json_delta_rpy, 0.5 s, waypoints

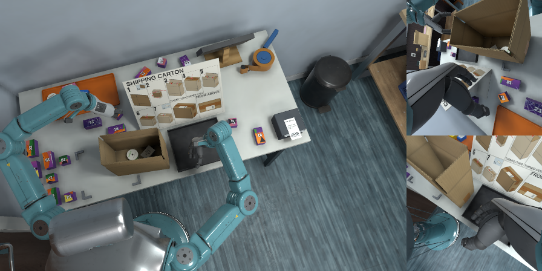R 457 -171 982, -72 4 -69, 60 54 -59, 53, tips 15 13 124, 21 81 125, 4 81 125. L 555 234 1045, 31 33 -89, -5 94 33, 70, tips 15 -4 125, 21 -89 126, 4 -90 126. Base. Camera 200 -288 2226, 28 8 -96, 26 -97 -1

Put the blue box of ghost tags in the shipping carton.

{"right": {"position": {"x": 0.2, "y": 0.1, "z": 0.1}, "thumb": {"thumb_x": -0.2, "thumb_y": -0.3, "thumb_z": 0.0}, "index": {"index_x": 0.0, "index_y": -0.1, "index_z": 0.0}, "middle": {"middle_x": 0.0, "middle_y": 0.1, "middle_z": 0.0}}, "left": {"position": {"x": 68.9, "y": 143.2, "z": -105.9}, "rotation": {"roll": -8.4, "pitch": -6.5, "yaw": 7.6}, "thumb": {"thumb_x": 0.1, "thumb_y": 0.6, "thumb_z": 0.0}, "index": {"index_x": 0.0, "index_y": -0.2, "index_z": 0.0}, "middle": {"middle_x": 0.0, "middle_y": -0.2, "middle_z": 0.0}}, "base": {"forward": -0.1, "left": 0.0, "turn_left": 0.0}}
